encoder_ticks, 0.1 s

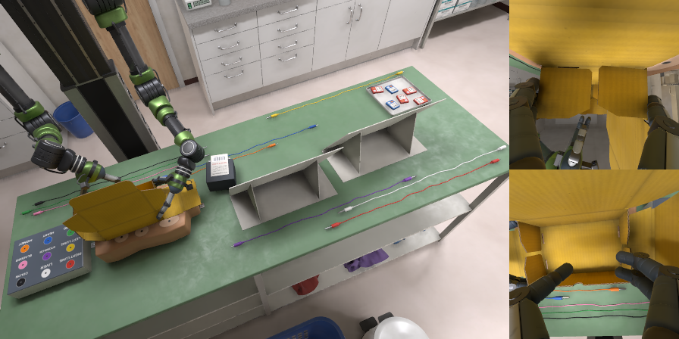R joints -16 6 110 33 -85 109, 541 -38 211, 31 0 -95, -6 -100 -2, 58, tips 0 -38 137, 12 38 139, -12 36 137. L joints 11 9 74 71 -59 160, 571 106 129, -2 -87 -50, 100 -7 7, 126, tips 0 85 140, 12 -81 143, -12 -83 142. Torso joints 787. Base. Camera 1289 301 1078, -57 17 -81, 41 91 -9
1867,2113,3296,2426,1085,3286,58,0,-38,137,12,38,139,-12,36,137,2174,2153,2888,2860,1373,3869,126,0,85,140,12,-81,143,-12,-83,142,787,0,0,2048

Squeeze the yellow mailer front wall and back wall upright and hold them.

2006,2086,3379,2591,1065,3249,52,0,-34,136,12,34,139,-12,33,136,2174,2153,2887,2860,1373,3869,126,0,80,142,12,-79,144,-12,-80,143,787,0,0,2048
